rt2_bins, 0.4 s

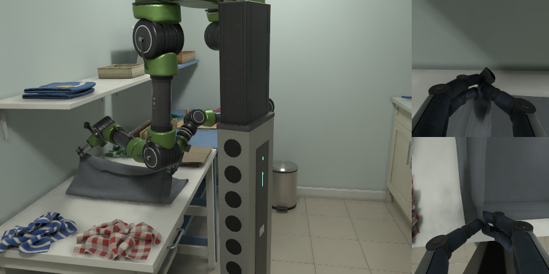R 206 30 921, 29 26 -92, 21 -96 -20, 0, tips 0 -5 142, 12 8 144, -12 8 144. L 623 98 964, 77 17 -62, 22 -98 0, 0, tips 0 7 142, 12 -7 145, -12 -9 145. Base. Camera -597 1146 1451, 47 -84 -28, -87 -48 -3

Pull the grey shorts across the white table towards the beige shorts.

0 128 127 128 129 128 128 255 128 128 128 128 128 128 128 128 128 128 127 128 129 128 128 255 128 128 128 128 128 128 128 128 128 139 75 115
